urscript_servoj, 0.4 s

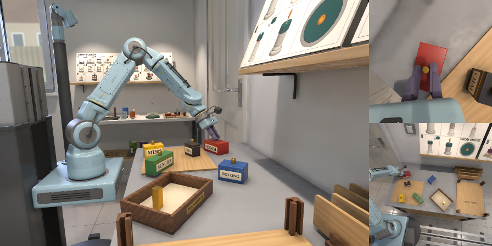R joints -31 32 -32 113 -37 19 -109, 600 -21 67, 44 -38 -81, -65 -76 0, 19. Torso joints 359. Base. Camera 333 -955 291, 14 98 -16, 99 -15 -2
servoj([-0.5344, 0.5501, -0.5610, 1.9719, -0.6528, 0.3393, -1.8965])
rq_move(188)
set_torso([0.359])
set_base([0.000, 0.000, 0.0000])

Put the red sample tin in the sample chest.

servoj([-0.5354, 0.5557, -0.5585, 1.9661, -0.6517, 0.3420, -1.8943])
rq_move(232)
